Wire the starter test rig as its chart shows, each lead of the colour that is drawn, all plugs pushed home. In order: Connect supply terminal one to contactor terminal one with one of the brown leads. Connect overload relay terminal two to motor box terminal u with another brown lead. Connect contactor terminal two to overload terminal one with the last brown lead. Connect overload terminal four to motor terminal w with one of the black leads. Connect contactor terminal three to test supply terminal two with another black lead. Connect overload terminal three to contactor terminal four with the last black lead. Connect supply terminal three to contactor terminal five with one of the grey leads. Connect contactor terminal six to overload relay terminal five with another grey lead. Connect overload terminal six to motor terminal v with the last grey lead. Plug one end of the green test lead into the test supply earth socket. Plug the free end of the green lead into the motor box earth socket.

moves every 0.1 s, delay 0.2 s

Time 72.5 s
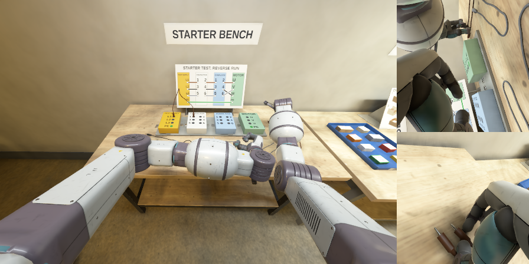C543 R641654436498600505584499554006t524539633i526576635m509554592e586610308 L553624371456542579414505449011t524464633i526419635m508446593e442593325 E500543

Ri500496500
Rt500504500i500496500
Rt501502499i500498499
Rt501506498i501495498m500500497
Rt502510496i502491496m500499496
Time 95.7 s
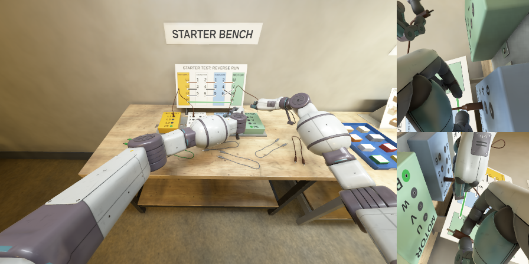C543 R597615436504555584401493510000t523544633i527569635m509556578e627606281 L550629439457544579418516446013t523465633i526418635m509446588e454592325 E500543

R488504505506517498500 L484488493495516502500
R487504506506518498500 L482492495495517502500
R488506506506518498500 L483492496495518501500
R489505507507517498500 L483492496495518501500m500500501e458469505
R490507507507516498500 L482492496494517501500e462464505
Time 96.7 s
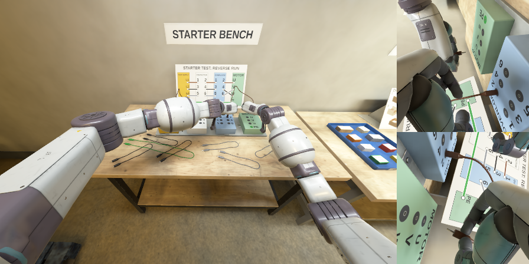C543 R591620442545539580415493552000t523544633i527569635m509556578e609625279 L541616430495553585401507489011t524464633i526419635m509446593e418571330 E500543

L500500500
hold
hold
hold
L499501501
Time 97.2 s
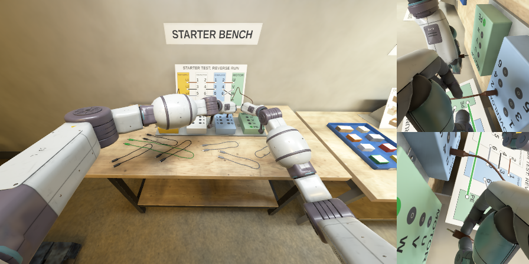C543 R591623443547539579416493554000t523544633i527569635m509556578e607626280 L539615430498554584400506494011t524464633i526419635m509446593e416568331 E500543

R500500500
hold
R499500500
hold
hold
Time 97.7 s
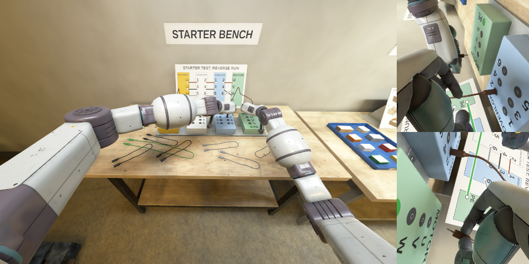C543 R591623443547539579416493554000t523544633i527569635m509556578e607626280 L539615430498554584400506494011t524464633i526419635m509446593e416568331 E500543

R498505498503500497500
R496510497506499494500
R495515496508499493500
R496512496508499493500
R497511497
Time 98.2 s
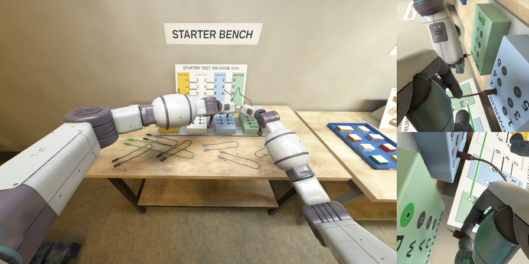C543 R589625442548533581415495553000t523544633i527569635m509556578e606628278 L539616430498554584400506494011t524464633i526419635m509446593e416568331 E500543

R499509499502500498500
R500508500
R500509500
R499506498
R498503496
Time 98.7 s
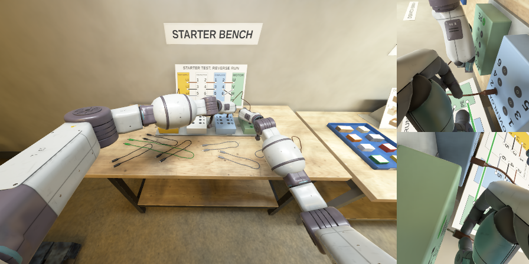C543 R588630442549526583415496552000t523544633i527569635m509556578e604631274 L539615430498554584400506494011t524464633i526419635m509446593e416568331 E500543

R498503496
hold
hold
hold
hold
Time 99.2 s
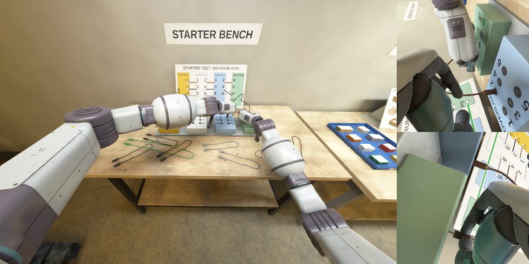C543 R588631441549525583415496552000t523544633i527569635m509556578e604632273 L539615430498554584400506494011t524464633i526419635m509446593e416568331 E500543

hold
R500504499501500501500t505515493i503486492
R501506499502501503500t506522488i505480487m500500501
R501508499502501504500t506523488i505479486
R500509499502501504500t506523487i505478485
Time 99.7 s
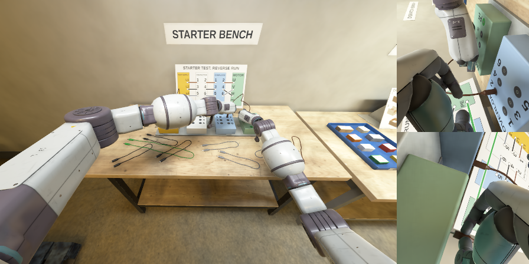C543 R588632441549525583415494552000t523545632i527569635m509556578e604633273 L539615430498554584400506494011t524464633i526419635m509446593e416568331 E500543

R501512499502501504500
R501514500501502504500m500500499
R501515500501501503500
R501516500
Rt506522487 L501501501
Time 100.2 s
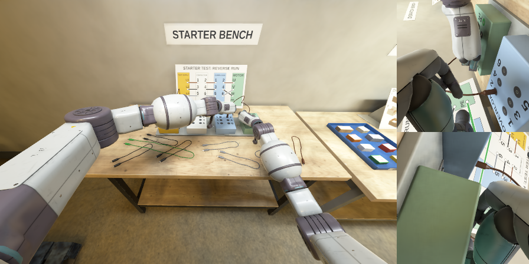C543 R588634441550525583417487554000t522545632i527569635m509556579e600636271 L539615430498554584400506494011t524464633i526419635m509446593e416568331 E500543

hold
hold
hold
hold
R501508500
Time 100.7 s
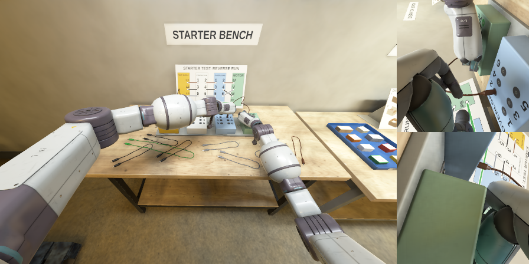C543 R588634441549525584417485553000t519546632i527570635m509556578e600636271 L539616430498554584400506494011t524464633i526419635m509446593e417568331 E500543

R500504500500500499500t506517491i504482489
R500502500t502506497i501493497
R500500500t500499500i500501500
hold
R501500500t500499500
R501499500i500500499
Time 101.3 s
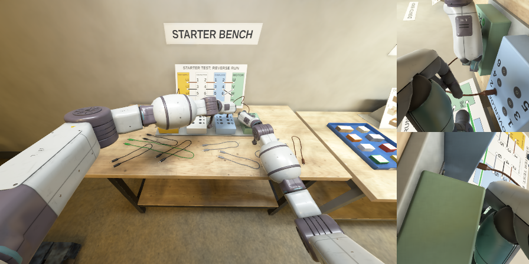C543 R588634440549524584417486553000t519545632i527571636m509556578e599636270 L539615430498554584400506494011t524464633i526419635m509446593e416568331 E500543

R500498499t500497500i500502500
R499495497t502493501i499508500m500499504
R497492494t504490500i499511499m500498508
R494482487500500501500t504494500i499507499m500498509
R492472481498500502500t503499500i500502500m500500509e496507491
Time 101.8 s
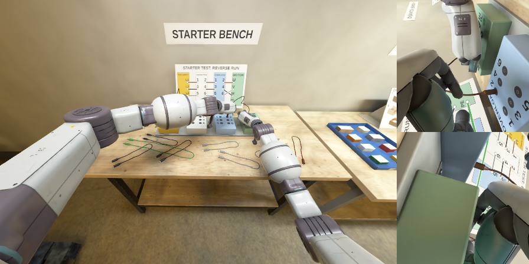C543 R587632439549524584417486553006t520539633i526577636m509555581e599637270 L539615430498554584400506494011t524464633i526419635m509446593e416568331 E500543

R500463474494501504500e504502492
R511459471490502506500m499501504 L501500498
R525461467487502509500 L507496491500498500500
R533470464485502511500m500500501 L516493481501496500500
R541481461484503512500 L523491472501495501500
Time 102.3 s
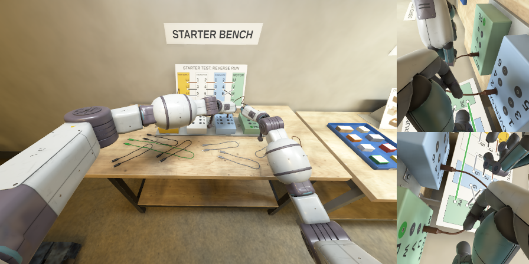C543 R588617428549535580418485556011t524536633i526581635m508555592e602637266 L539615430498554584400506494011t524464633i526419635m509446593e416568331 E500543

R543490459484503512500e535485483 L527491466502494501500
R543496459484502512500e534485481 L529492463502493501500e521513501
R543498459484502512500e534484480 L530496461502492501500e525514501
R544498459484503512500e533482480 L532496460502492501500e529514501
R545498458484503512500e531481480 L532500459502492501500e533516500
